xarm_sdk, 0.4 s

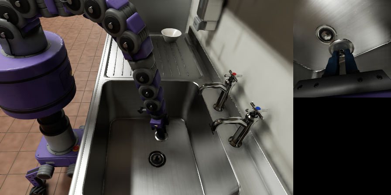R 605 -195 756, 26 -9 -96, 36 93 0, 19. Base. Camera 461 -706 1472, 8 73 -68, 100 -6 5
arm.set_servo_cartesian([605.2, -195.5, 756.1, 179.7, 16.0, 159.1])
arm.set_gripper_position(175)
base.move(0.0, 0.0, 0.0)

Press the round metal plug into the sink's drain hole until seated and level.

arm.set_servo_cartesian([596.3, -219.2, 720.2, 179.8, 16.4, 156.5])
arm.set_gripper_position(2)
base.move(0.1, 0.1, 0.1)
